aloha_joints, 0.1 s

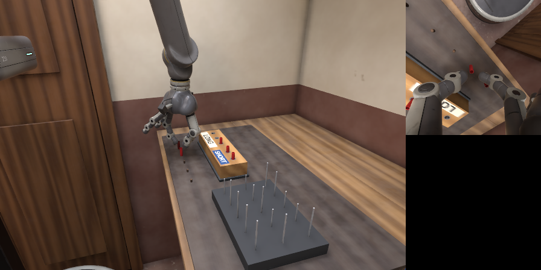R joints -6 54 10 110 -16 23 -117, 513 138 68, -6 6 -100, -69 72 9, 20, tips 0 -23 176, 30 124 157, 0 20 178, -30 124 157. Torso joints 923. Camera 399 -584 397, 24 89 -40, 96 -27 -3
[-0.104, 0.940, 0.169, 1.920, -0.285, 0.394, -2.045, 0.13, 0.000, -0.023, 0.176, 0.030, 0.124, 0.157, 0.000, 0.020, 0.178, -0.030, 0.124, 0.157, 0.923]

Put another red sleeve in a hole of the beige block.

[-0.106, 0.966, 0.165, 1.906, -0.287, 0.380, -2.039, 0.13, 0.000, -0.023, 0.176, 0.030, 0.124, 0.157, 0.000, 0.020, 0.177, -0.030, 0.124, 0.158, 0.923]
